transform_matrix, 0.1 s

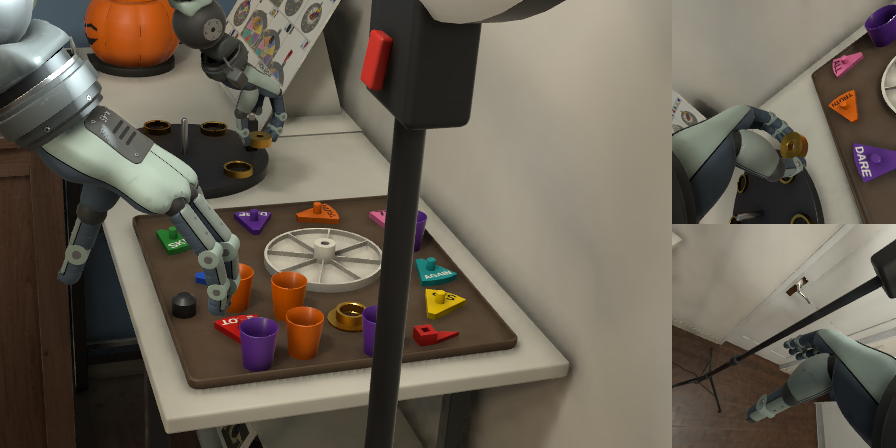R 426 -366 357, 0 0 -100, 100 0 0, 81, tips 13 -10 103, 18 89 104, 3 90 105, -11 90 102. L 369 492 114, -1 -1 -100, -68 -73 1, 29, tips 13 -19 104, 20 -61 105, 6 -60 105, -9 -36 47. Base. Camera 583 -974 707, -6 90 -44, 99 9 6
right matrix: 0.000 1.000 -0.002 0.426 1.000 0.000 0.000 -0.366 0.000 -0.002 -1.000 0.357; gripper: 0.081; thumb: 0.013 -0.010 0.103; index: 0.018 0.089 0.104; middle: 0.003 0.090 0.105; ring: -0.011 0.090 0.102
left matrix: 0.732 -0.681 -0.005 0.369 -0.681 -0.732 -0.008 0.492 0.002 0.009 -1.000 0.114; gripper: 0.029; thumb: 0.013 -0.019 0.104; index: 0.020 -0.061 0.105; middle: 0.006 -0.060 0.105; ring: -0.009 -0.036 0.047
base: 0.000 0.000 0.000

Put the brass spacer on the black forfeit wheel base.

right matrix: 0.000 1.000 -0.002 0.425 1.000 0.000 0.000 -0.366 0.000 -0.002 -1.000 0.357
left matrix: 0.762 -0.648 -0.007 0.330 -0.648 -0.762 0.000 0.530 -0.005 0.005 -1.000 0.120; gripper: 0.014; thumb: 0.014 -0.032 0.101; index: 0.019 -0.053 0.103; middle: 0.005 -0.053 0.103
